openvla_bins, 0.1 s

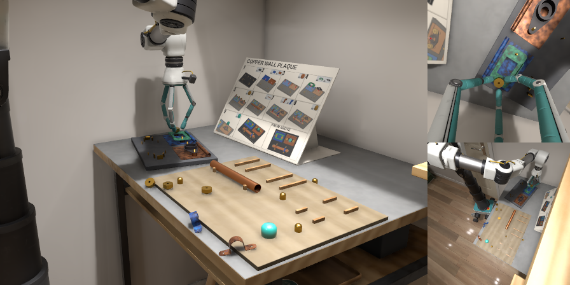R -129 -54 1392, 0 96 29, -94 10 -34, 31, tips 0 -21 200, 19 11 199, -19 11 200. Base. Camera 406, -1 -96 -29

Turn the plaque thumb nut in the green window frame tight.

128 128 127 127 86 115 45 128 128 128 128 128 128 128 128 128 128 128 128
